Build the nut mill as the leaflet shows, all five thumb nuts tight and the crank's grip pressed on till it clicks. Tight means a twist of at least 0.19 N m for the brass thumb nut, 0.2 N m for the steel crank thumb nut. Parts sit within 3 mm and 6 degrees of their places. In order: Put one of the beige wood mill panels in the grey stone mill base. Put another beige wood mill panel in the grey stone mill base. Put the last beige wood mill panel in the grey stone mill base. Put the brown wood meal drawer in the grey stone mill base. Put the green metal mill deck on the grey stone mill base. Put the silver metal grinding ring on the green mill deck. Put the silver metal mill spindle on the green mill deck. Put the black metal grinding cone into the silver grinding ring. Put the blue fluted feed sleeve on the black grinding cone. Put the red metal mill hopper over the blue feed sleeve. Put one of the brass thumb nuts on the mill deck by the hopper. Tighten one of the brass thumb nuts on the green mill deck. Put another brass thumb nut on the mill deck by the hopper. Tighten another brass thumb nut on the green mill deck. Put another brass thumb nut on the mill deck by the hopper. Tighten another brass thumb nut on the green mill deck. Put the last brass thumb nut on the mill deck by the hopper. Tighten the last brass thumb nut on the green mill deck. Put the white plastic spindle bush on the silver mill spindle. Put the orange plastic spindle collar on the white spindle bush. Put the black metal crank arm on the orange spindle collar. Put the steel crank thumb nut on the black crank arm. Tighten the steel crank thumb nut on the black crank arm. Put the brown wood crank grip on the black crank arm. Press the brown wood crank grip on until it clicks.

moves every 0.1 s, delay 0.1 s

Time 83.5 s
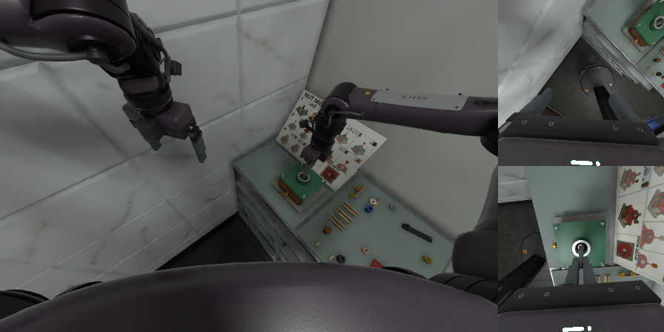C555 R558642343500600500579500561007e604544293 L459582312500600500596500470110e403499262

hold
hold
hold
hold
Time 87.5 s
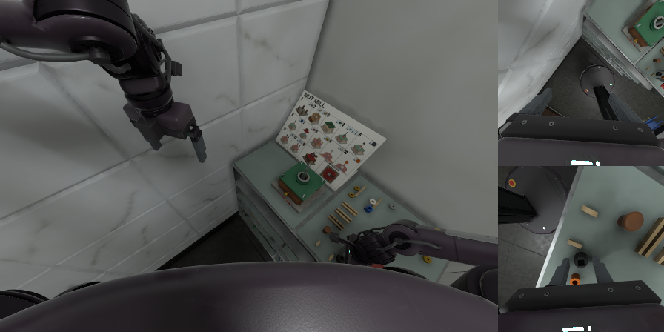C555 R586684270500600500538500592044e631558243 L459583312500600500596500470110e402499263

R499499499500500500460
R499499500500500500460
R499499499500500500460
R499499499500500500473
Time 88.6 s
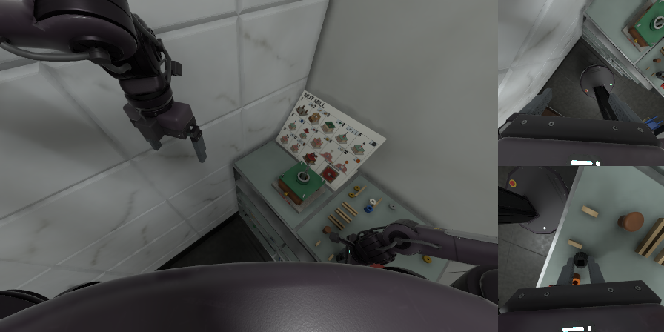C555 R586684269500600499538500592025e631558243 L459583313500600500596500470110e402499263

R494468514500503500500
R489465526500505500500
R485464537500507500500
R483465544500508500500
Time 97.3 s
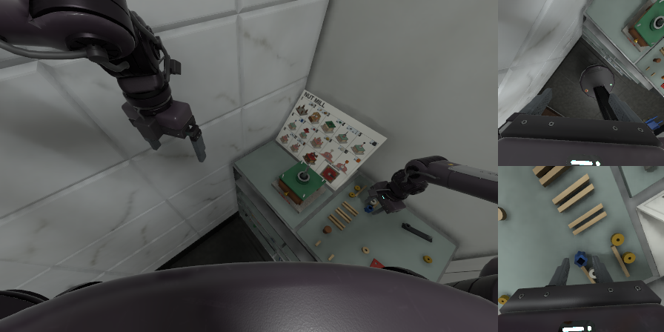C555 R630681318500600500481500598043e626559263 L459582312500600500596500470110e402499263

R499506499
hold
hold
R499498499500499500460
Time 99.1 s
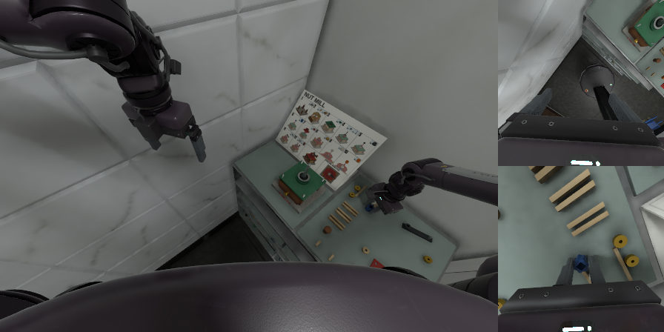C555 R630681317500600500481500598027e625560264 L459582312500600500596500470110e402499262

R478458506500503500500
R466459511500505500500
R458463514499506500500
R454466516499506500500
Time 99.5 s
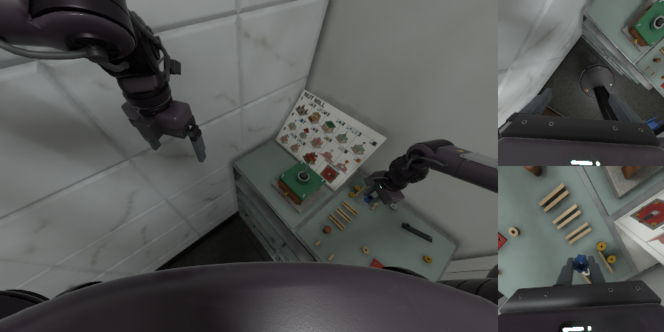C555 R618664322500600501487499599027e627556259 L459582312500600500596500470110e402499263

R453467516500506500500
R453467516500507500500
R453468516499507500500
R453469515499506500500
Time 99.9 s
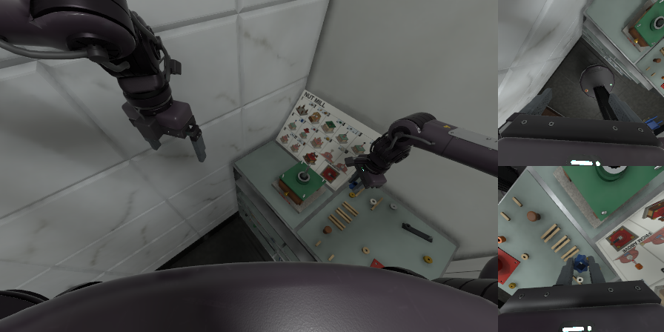C555 R599650329500600500497500600027e626553264 L459582312500600500596500470110e402499262

R452469516500506500500e483487531
R451470516500507501500e479478533
R451471516500507500500e474471534
R454472516500506500500e471472532
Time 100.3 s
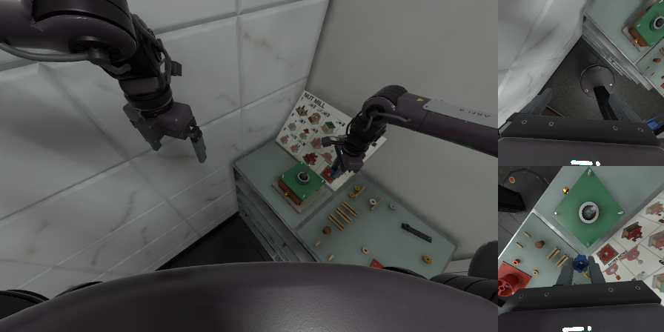C555 R578638336500600500507500600027e619548277 L459583312500600500596500470110e402499263

R457475515500506500500e471476528
R463484512500505500500e474485524
R472494508500504500500e479495519
R484504504e487500512
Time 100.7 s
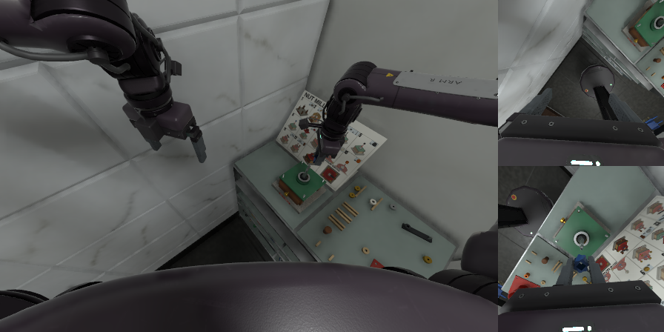C555 R561629343501600500515500599027e608538288 L459582312500600500596500470110e403499262

R495509501
R500507499
hold
hold
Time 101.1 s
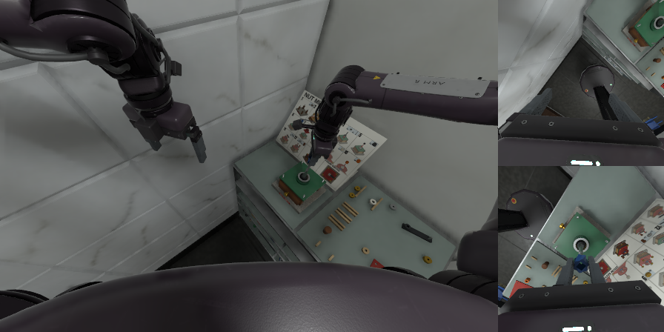C555 R558632344500600500516500599027e604538291 L459582312500600500596500470110e402499262

hold
hold
R500500499
hold
R501500499
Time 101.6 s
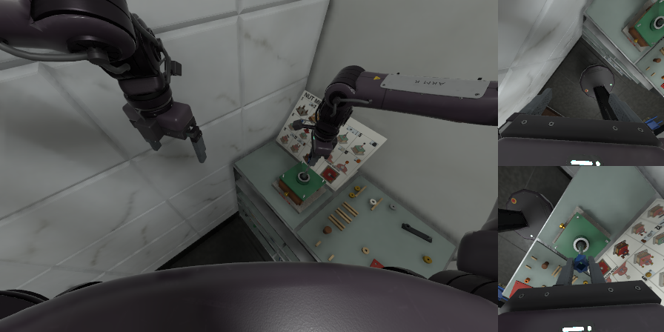C555 R558632344500600500516500599027e604538291 L459582312500600500596500470110e403499262

R501500498
hold
hold
hold
R500510499
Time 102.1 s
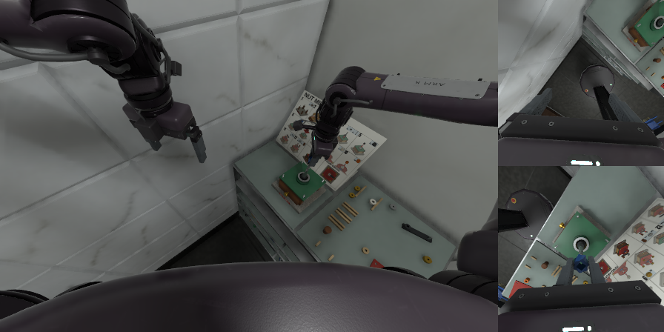C555 R558632344500600500516500599027e604538291 L459582312500600500596500470110e402499262

R500522499500499500500
R500532499
R499535499
R499528498
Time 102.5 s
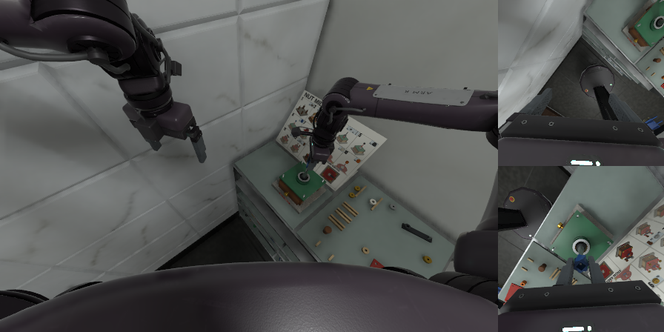C555 R559641344500600499515501599027e604542293 L459582312500600500596500470110e403499263

R500518499
R500510499
R499505498
R499503498
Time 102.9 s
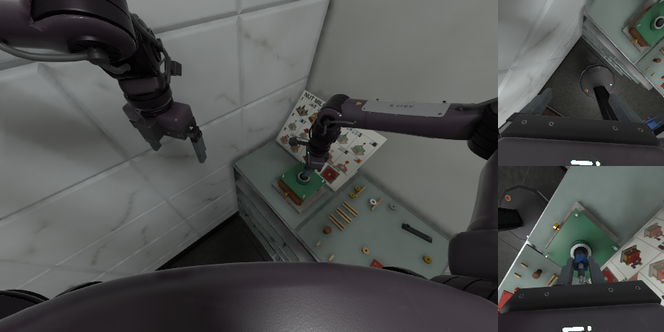C555 R559650344500600499515501599027e602547294 L459583312500600500596500470110e402499262

hold
hold
hold
hold
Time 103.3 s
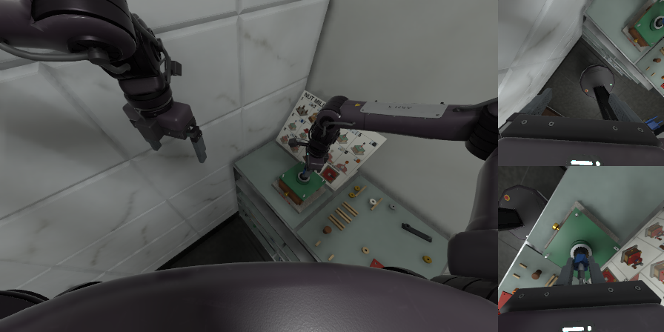C555 R559651344500600500515500599027e602547295 L459583312500600500596500470110e403499263

R499505498
R499511499e495502504
R499513499e496504504
R499509499500500501510e497505503
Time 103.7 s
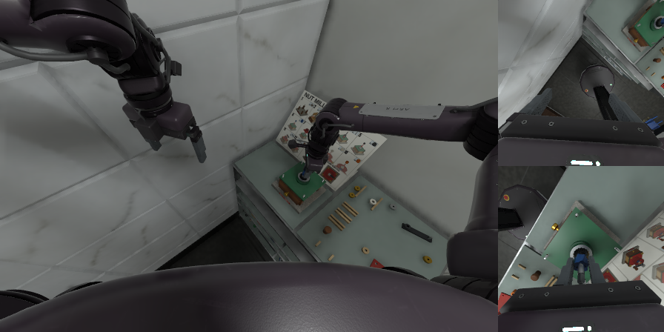C555 R559653344500600500515500599027e601548295 L459582312500600500596500470110e402499263

R499504499500500500509
R499502499
hold
hold
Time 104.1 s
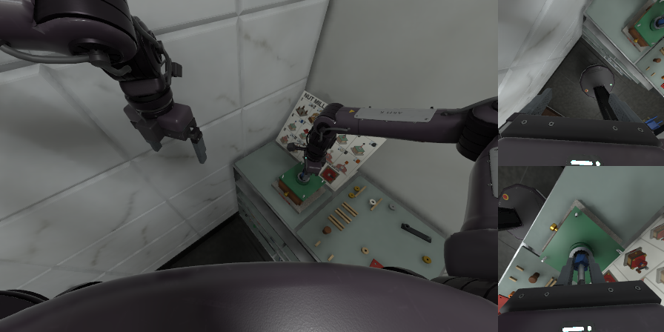C555 R558657344501600499515501599027e601549296 L459583312500600500596500470110e402500263

hold
hold
hold
hold
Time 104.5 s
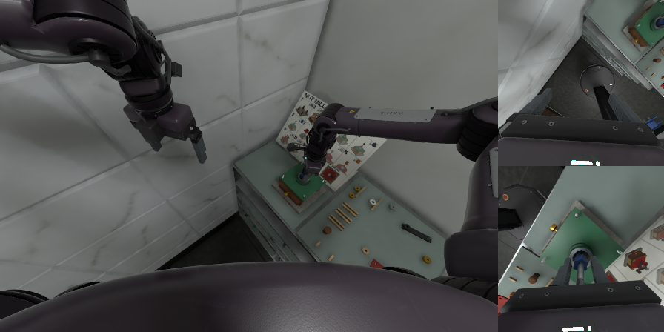C555 R558657343500600499515501599036e601550296 L459583312500600500596500470110e402500263

hold
R500498499
hold
hold
R499499498
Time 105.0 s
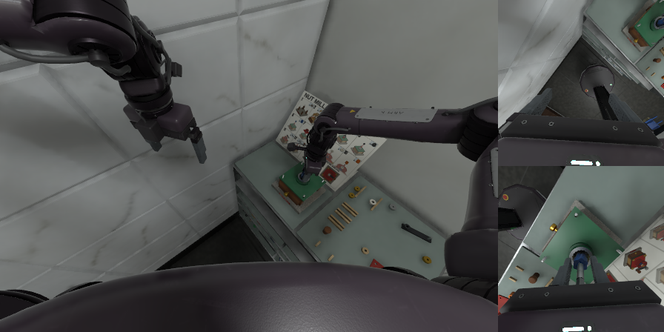C555 R559657344500600499515500599036e601549296 L459583312500600500596500470110e402500263

hold
R500497499
R500487499
R500473499
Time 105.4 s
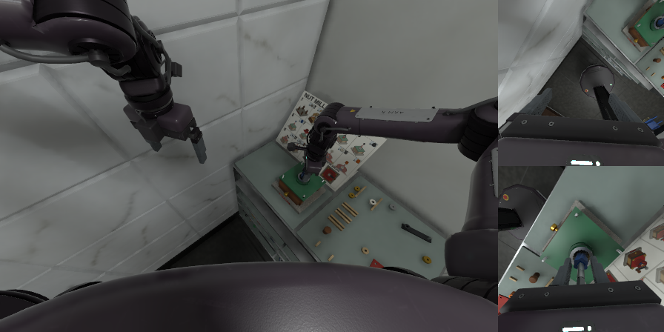C555 R559656343500600499515501599036e601549296 L459583312500600500596500470110e402500263

R499457499
R500447497
R503448493500501500500e508478488
R507458487500503500506e510482486
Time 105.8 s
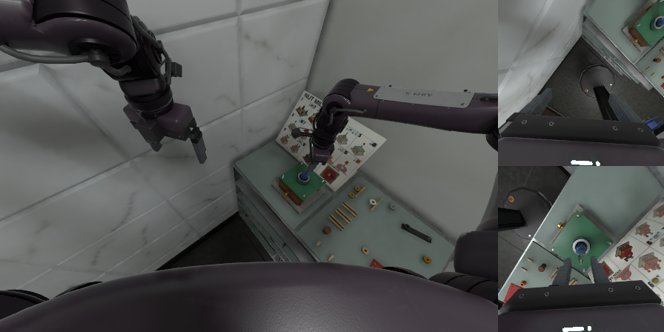C555 R559637343500600500515500599036e605542292 L459583312500600500596500470110e402499263

R514477475500505500500e518493480
R521497463500506500500e526505473
R527511454499508500500e530512466
R530517449499509500500e531515459
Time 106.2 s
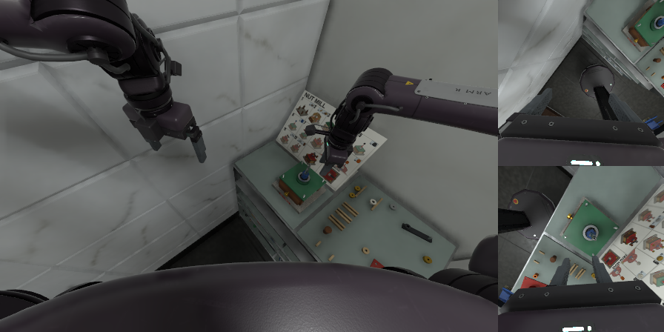C555 R566629331500600501523499597042e614538282 L459583312500600500596500470110e403499262

R531519447500509500500
R530519447500509500500
R530520448499509500500
R529521448499509500500
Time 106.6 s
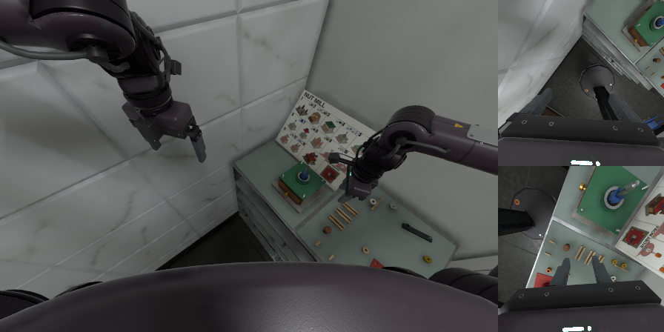C555 R579637309500600500537500593042e627547260 L459582312500600500596500470110e402499263

R528521448500510500500
R529521448500510500500e502514433
R529521448500509499500e495497438
R531522448500509499500e491485439
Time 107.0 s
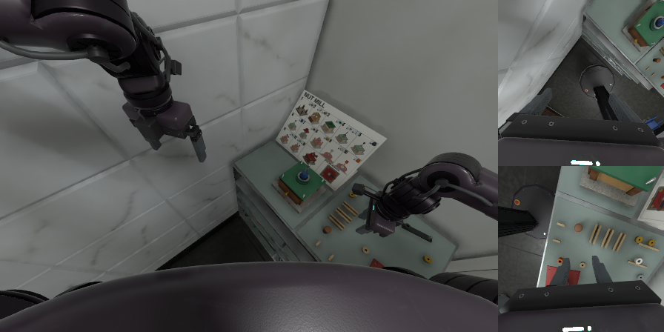C555 R592647287499600500550500587042e631558231 L459582312500600500596500470110e402499263

R531522449500509499500
R530522450500509499500
R529523450500509500500e479490454
R528523451500509500500e477490459
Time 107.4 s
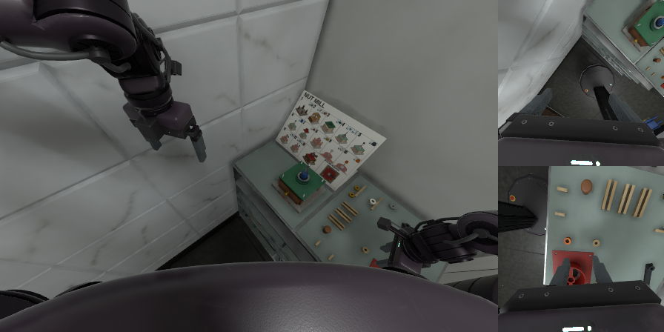C555 R606657265500600500561500579042e625552205 L459582313500600500596500470110e402499264

R524520457500508500500e481493470
R519516465500507500500e488488483
R513511476500505500500e496486496
R508506485e499491500
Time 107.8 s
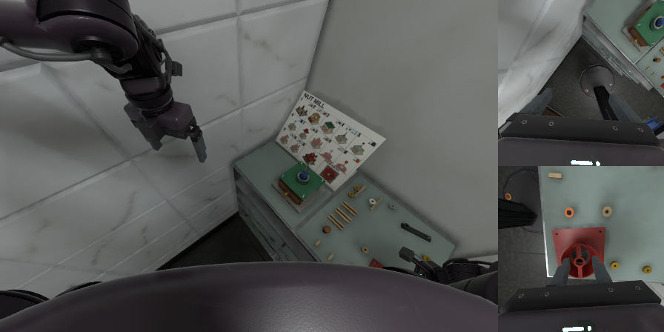C555 R617666248500600500570500572042e617548193 L459583313500600500596500470110e402500264

R503502493500501500500
R501500496
hold
hold
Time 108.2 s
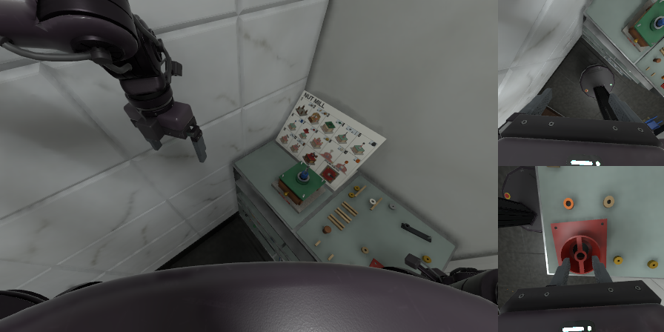C555 R618667245499600500571501571042e616545192 L459583313500600500596500470110e402500264

hold
hold
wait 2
R498500500
hold
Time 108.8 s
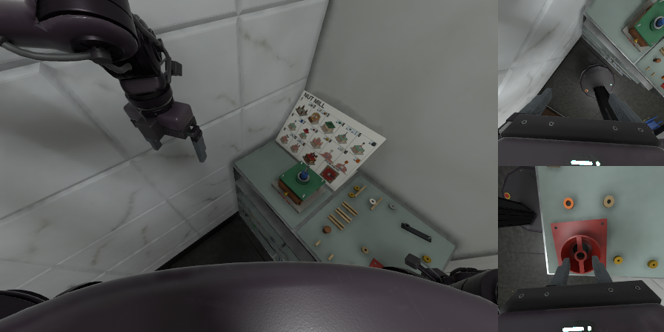C555 R618667245499600500571501571042e616545192 L459583313500600500596500470110e402500264

hold
hold
R498508499
R497517500
R498517500
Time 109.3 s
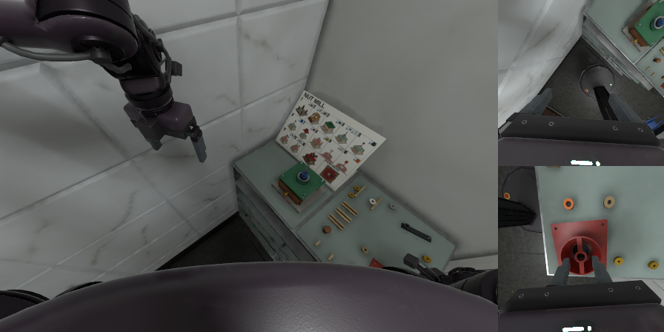C555 R618669245499600500571501571042e617546193 L459583313500600500596500470110e403500264

R500512499500500499500
R499506499
hold
hold
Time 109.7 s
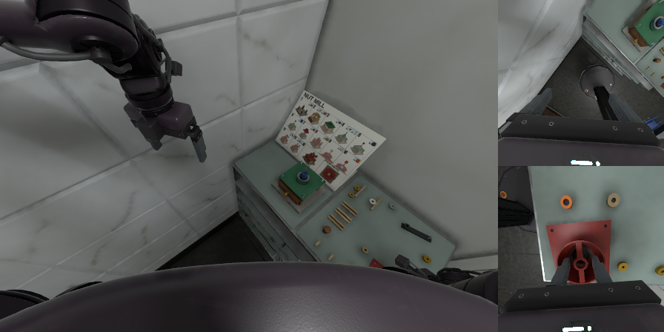C555 R618675245500600500571500571042e619549196 L459583313500600500596500470110e402500264

R499499498500500500460
R500500499500500500460
R500500499500500500460
hold
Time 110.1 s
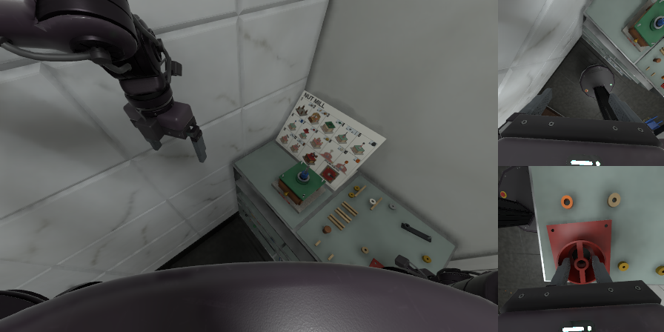C555 R618675245500600500571500571042e620549196 L459583313500600500596500470110e402500264

hold
R498499499501500500466
hold
R499499499500500500500
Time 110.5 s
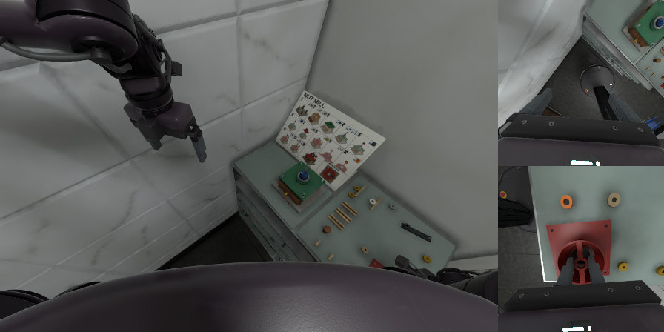C555 R618675245500600500571500571026e619549196 L459583313500600500596500470110e402500264

hold
hold
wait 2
R499492499
R499486499e494496492
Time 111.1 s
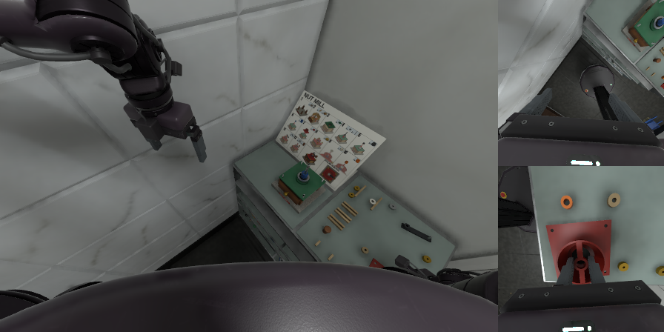C555 R618675245500600500571500571026e619548196 L459583313500600500596500470110e402500264

R499485499
R498486499
R499490499
hold
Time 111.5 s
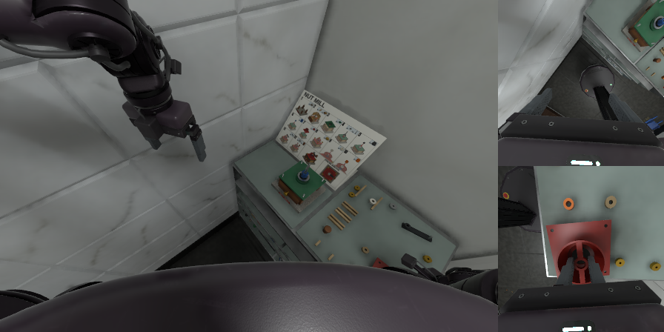C555 R617668245500600500571500571026e617546193 L459582313500600500596500470110e402499264

hold
hold
hold
hold
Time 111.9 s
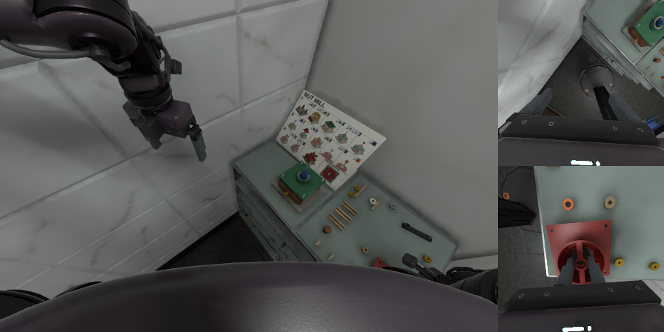C555 R618668246500600500571500571026e617545193 L459582313500600500596500470110e402499263

B501501500
hold
hold
hold
hold
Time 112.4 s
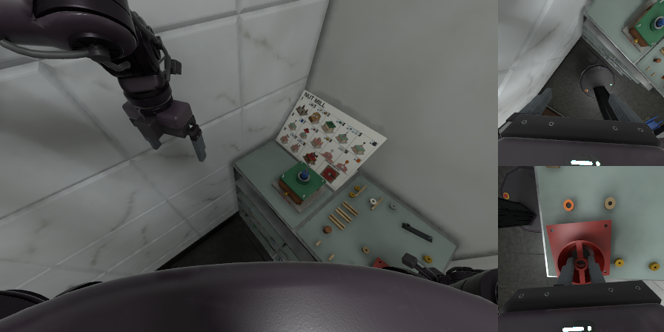C555 R618668246500600500571500571026e617545193 L459582313500600500596500470110e402499263

hold
hold
hold
hold
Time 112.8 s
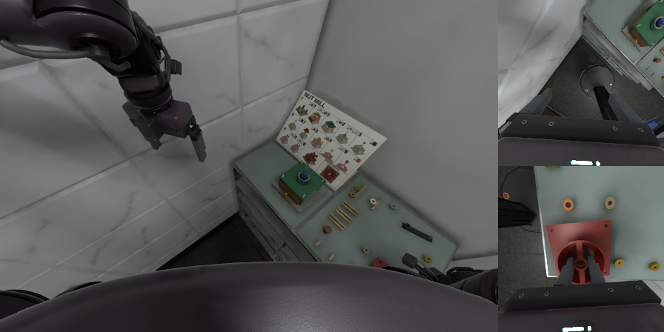C555 R617668246500600500571500571026e617545193 L459582313500600500596500470110e402499264

R494495508
R487491519
R480487532500501500500
R475484542e517514527
